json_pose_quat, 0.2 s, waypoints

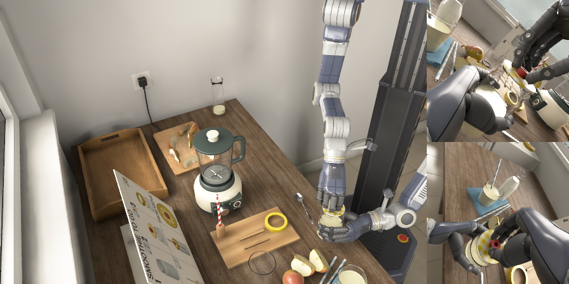R 471 -4 147, 0 3 -100, 91 41 2, 14, tips 15 32 124, 21 60 126, 4 61 125, -12 53 122, -27 55 109. L 475 -25 63, 13 -98 -16, -99 -12 -7, 56, tips 19 -11 124, 20 -83 124, 4 -82 125, -13 -85 122, -28 -91 109. Base. Camera 1275 222 1067, -58 -50 -64, -60 80 -7
{"right": {"position": [0.471, -0.004, 0.147], "rotation": [0.006, -0.542, -0.840, -0.013], "gripper": 0.014, "thumb": [0.015, 0.032, 0.124], "index": [0.021, 0.060, 0.126], "middle": [0.004, 0.061, 0.125], "ring": [-0.012, 0.053, 0.122], "little": [-0.027, 0.055, 0.109]}, "left": {"position": [0.475, -0.025, 0.063], "rotation": [0.409, 0.558, -0.521, 0.501], "gripper": 0.056, "thumb": [0.019, -0.011, 0.124], "index": [0.020, -0.083, 0.124], "middle": [0.004, -0.082, 0.125], "ring": [-0.013, -0.085, 0.122], "little": [-0.028, -0.091, 0.109]}, "base": [0.000, 0.000, 0.000]}

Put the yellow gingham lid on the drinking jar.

{"right": {"position": [0.471, -0.004, 0.144], "rotation": [0.006, -0.543, -0.840, -0.014], "gripper": 0.000, "thumb": [0.017, 0.046, 0.120], "index": [0.020, 0.050, 0.123], "middle": [0.004, 0.056, 0.123], "ring": [-0.012, 0.054, 0.122], "little": [-0.027, 0.056, 0.109]}, "left": {"rotation": [0.408, 0.558, -0.521, 0.500], "gripper": 0.042, "thumb": [0.019, -0.056, 0.111], "index": [0.020, -0.060, 0.122], "middle": [0.004, -0.068, 0.122], "ring": [-0.012, -0.080, 0.121], "little": [-0.027, -0.088, 0.109]}}
